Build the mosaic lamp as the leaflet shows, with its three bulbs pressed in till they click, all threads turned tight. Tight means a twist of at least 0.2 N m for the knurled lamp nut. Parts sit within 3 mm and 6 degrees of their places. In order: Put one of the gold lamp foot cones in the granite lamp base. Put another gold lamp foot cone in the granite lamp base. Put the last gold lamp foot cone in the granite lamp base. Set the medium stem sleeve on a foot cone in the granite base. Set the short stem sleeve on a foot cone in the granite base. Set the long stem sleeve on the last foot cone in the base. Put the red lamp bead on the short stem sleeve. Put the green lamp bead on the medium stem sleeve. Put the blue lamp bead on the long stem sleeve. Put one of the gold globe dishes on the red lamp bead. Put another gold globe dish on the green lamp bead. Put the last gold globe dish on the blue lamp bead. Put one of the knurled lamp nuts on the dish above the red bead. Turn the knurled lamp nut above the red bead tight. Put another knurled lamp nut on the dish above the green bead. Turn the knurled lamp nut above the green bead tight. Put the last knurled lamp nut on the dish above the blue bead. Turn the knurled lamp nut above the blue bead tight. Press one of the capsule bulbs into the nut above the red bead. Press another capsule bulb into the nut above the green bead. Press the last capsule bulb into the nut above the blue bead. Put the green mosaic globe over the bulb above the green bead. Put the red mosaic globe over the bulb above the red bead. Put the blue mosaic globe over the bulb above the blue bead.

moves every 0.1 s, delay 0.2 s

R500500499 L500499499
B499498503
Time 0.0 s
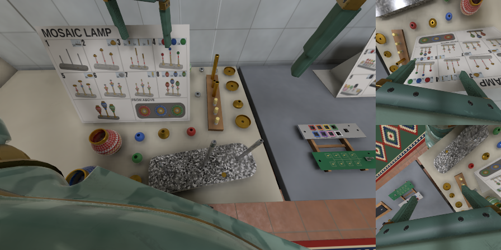C560 R552530285500600500405499532110e611492245 L473542336499600500405500532110e407506313 E519560

B496494509
R500499499 L500500499 B493489518
B490483528
B486477538
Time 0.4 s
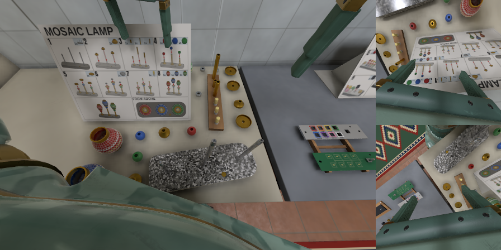C560 R552530285499600500405499532110e611492245 L473542336499600500405500532110e407506313 E519560

B483472546
B481467554
B478462561
B476458567
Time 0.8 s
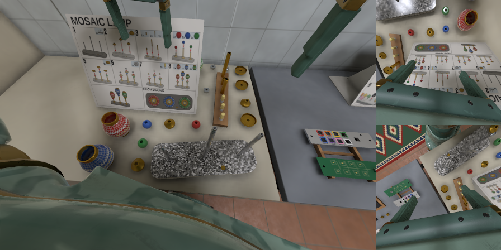C560 R552530285500600500405500532110e611492245 L473542336500600500405500532110e407506313 E519560

B475455571
B474452575
B473450579
B472449581
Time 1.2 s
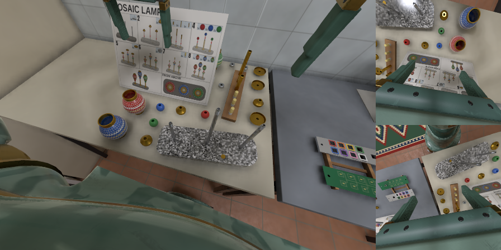C560 R552530285500600500405500532110e611492245 L473542336500600500405500532110e407506313 E519560

B472449581
B472450580
B473452577
B474453575
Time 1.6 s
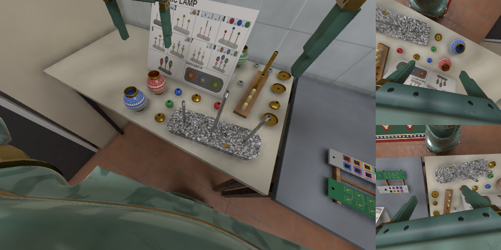C560 R552530285500600500405500532110e611492245 L473542336500600500405500532110e407506314 E519560

B475456570
B477460564
B479463559
B482468551
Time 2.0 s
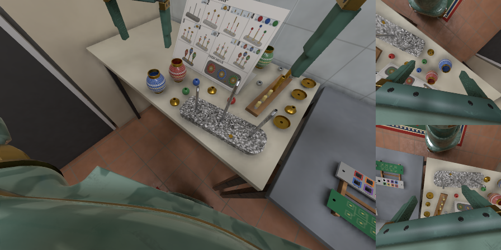C560 R552530285500600500405499532110e611492245 L473542336500600500405500532110e407506314 E519560

B484474542
B487479534
B491485525
B494491515
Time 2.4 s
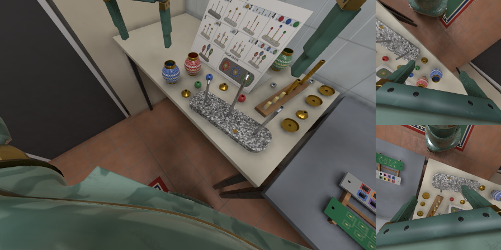C560 R552530285500600500405499532110e611492245 L473542336500600500405500532110e407506314 E519560

hold
hold
hold
hold
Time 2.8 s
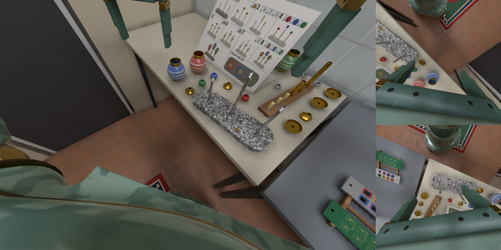C560 R552530285500600500405499532110e611492245 L473542336500600500405500532110e407506313 E519560

hold
hold
R500500500500501502500 L500500500500498500460
R504501502497503510500 L504505501499491500460
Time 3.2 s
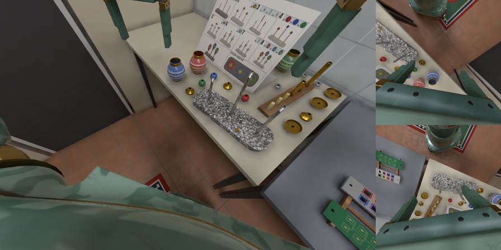C560 R552530285499600500405499532110e611492245 L473542336499600500405500532110e407506313 E519560

R508503504495506519500 L509512503498482500460
R512504507494509527500 L516524508498472500490
R513504510494512533500 L521534512497465500500
R514504514495513536500 L523540513496462499500
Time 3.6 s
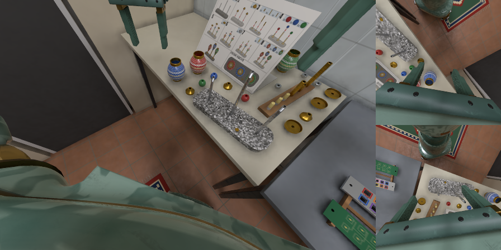C560 R555531287474597495411478541110e619502242 L477548338500600498400500507064e410506315 E519560

R515504517497514537470 L524543514496461498500
R515504520500516536500 L525543514494462497500
R516503523502518535500e515537470 L525542514493463495500
R517502529504520534500e511533471 L524542515491463492500
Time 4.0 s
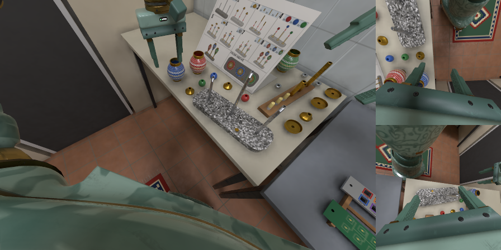C560 R561532294428570502444441557080e629522232 L487565344504599491412499453064e418512320 E519560

R518502533505522532500e508530472 L524541515491465489500
R518502537506525529500e505525476 L523539515491470487500
R520501540507527527500e503522480 L522536515492475487500
R522500543506529525500e501521486 L517529513495481488500
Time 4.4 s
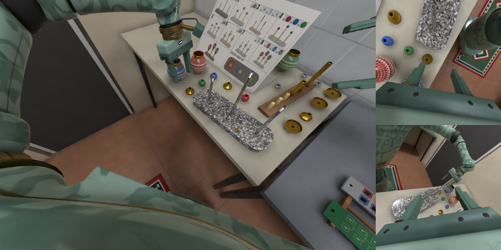C560 R570533308410529532497422562080e633535221 L497583350524596484445499416064e422523324 E519560

R524502545505532524500e500519491 L513522510497487491500
R526505544502534522500 L507510505499493494500
R529509542497534520500 L502503501
R532513537493534518500
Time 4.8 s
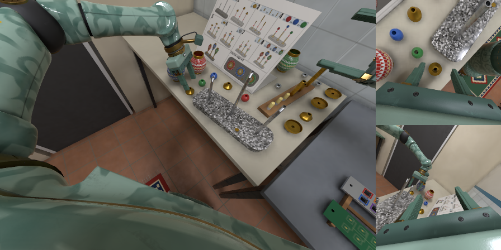C560 R581534327429496571550427546080e633543217 L503593355539591484464499407064e422531325 E519560

R533518533489534517500
R534524526485532517500
R534529519482530516500e499494511
R531533509478528515500
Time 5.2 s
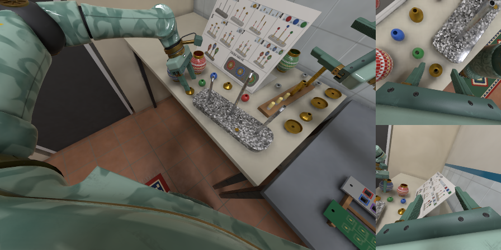C560 R596543341472497596584451523080e632546219 L503593355539591485464500407064e421531325 E519560

R527537501473526515500
R522538491470522514500
R517536482468518513500
R512530473466515513500
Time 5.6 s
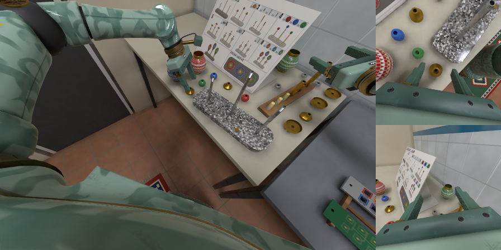C560 R609559342506531595597476502080e633541223 L503593355540591485464500407064e422531325 E519560

R507522466466512512500
R503510461468507511500
R501500460471503510500
R500492467477500508500
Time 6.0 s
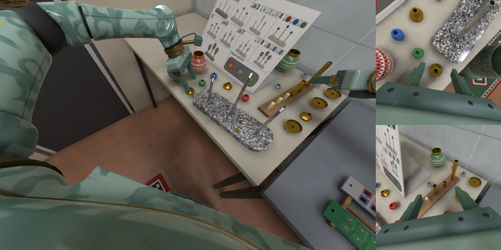C560 R613569329511573568599493492080e633534223 L503593355540591485464500407064e422531325 E519560

R499489475484499505500
R499492487491499503500
R499495496497499501500
hold
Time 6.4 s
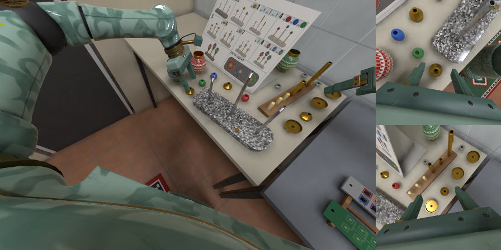C560 R614567318503588548600500493080e633530222 L503593355540591485464500407064e422531325 E519560

hold
hold
hold
hold
R499498499 L500499499
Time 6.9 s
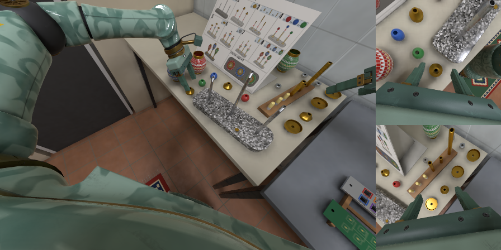C560 R613566318503588548600500493080e633530223 L503593355540591485464500407064e421531325 E519560

hold
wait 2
L500507501
L500515501
L499519501
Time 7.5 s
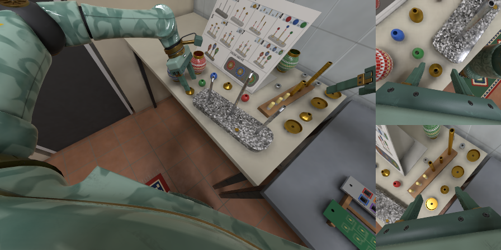C560 R613566318503588548600500493080e633529223 L503593355540591485464500407064e422532325 E519560

L499519500
L500517500
L500515499
L499508499
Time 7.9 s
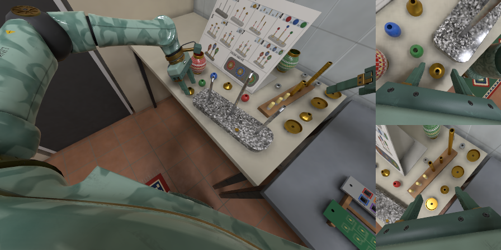C560 R613566318503588548600500493080e633529223 L503601355540591485464500407064e423536325 E519560

hold
hold
L500500500500500500460
L500500500500500500460
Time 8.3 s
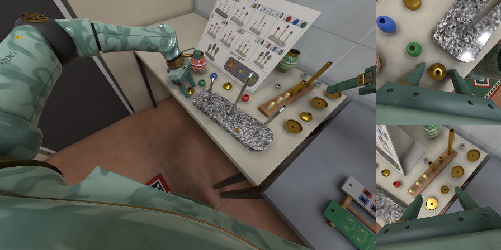C560 R613566318503588548600500493080e633529223 L503604355540591485464500407064e423537325 E519560

L500500500500500500460
L500500500500500500490
L500494500500500500490
L501485500500500500490
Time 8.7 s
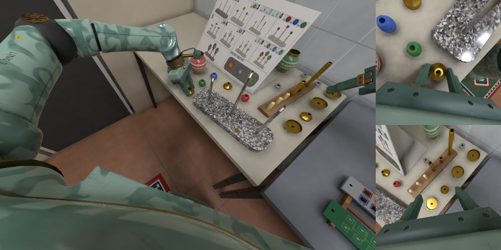C560 R613566318503588548600500493080e633529223 L503604355539591484464500407041e423537325 E519560

L503472497501502500500
L505461493500505500500
L509455489500507500500
L514452484500510500500
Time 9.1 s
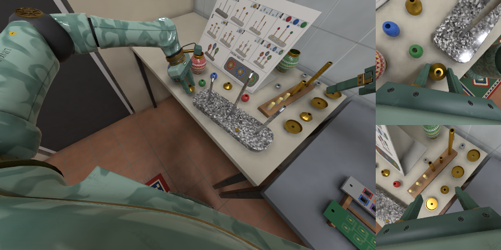C560 R613566318503588548600500493080e633529222 L504596355539591484462500407041e423532325 E519560

L517452481500511500500
L519454480499510500500
L518461483499507500500
L515470487
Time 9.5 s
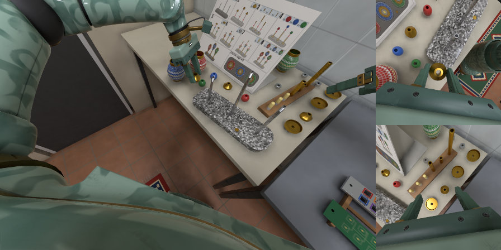C560 R613566318503588548600500493080e633529223 L510577348536591479450500414041e427523325 E519560

L510480491500502500500
L504491495
hold
hold
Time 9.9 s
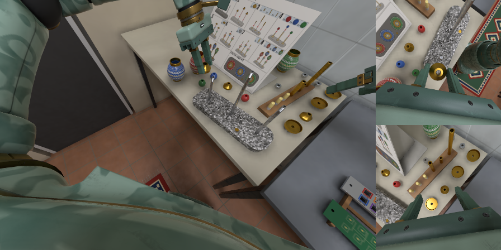C560 R613566318503588548600500493080e632529223 L515566343535591477445500416041e431518325 E519560

hold
L510500492
L518501486
L518504486
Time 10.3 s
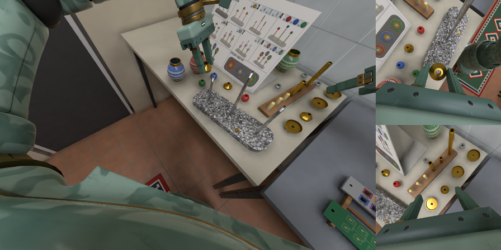C560 R613566318503588548600500493080e633529223 L516566343535591477445500416041e432518325 E519560

L511507491500500499500
R499499500 L505510496
L501511498
hold
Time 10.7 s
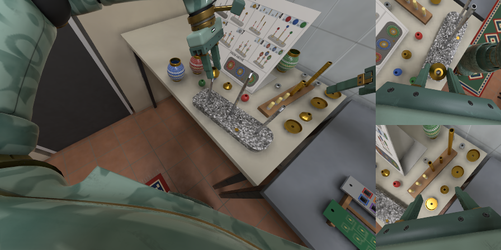C560 R613566318503588548600500493080e632529223 L522569338535591476445500417041e435519325 E519560

hold
L499499500
hold
hold
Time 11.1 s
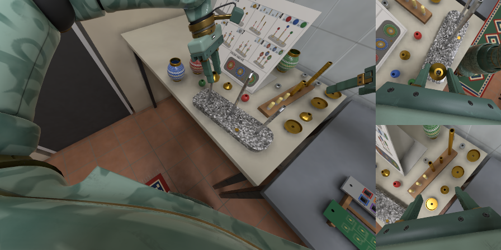C560 R613566318503588548600500493080e633529223 L522571338535591477445500416041e435520326 E519560

hold
L500508499498500497500
L500518500496500493500
L499524500492500488500
L499525500490499484500
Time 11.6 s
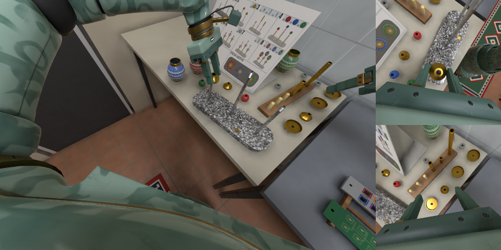C560 R613566318503588548600500493080e632529223 L522575338540588474445500417041e433524326 E519560

L499527500489499482500
L499527500489500483500
L499529500493500489500
L499529500497500495500
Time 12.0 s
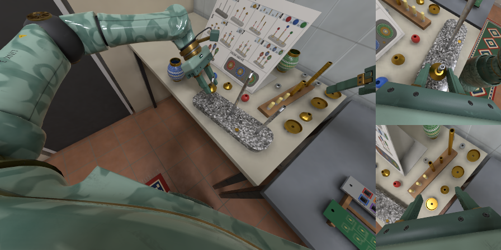C560 R613566318503588548600500493080e633529223 L522586338559570461445500416041e426541326 E519560

L499522500
L499515499
L499508499
hold
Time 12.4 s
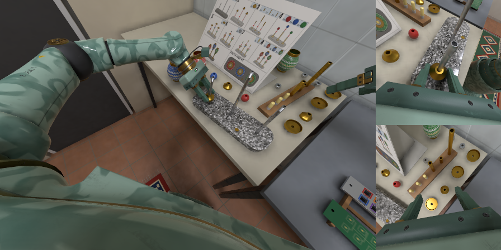C560 R613566318503588548600500493080e632529223 L522596338562566459445500416041e426549325 E519560

hold
hold
L500502499500500501513
hold
hold
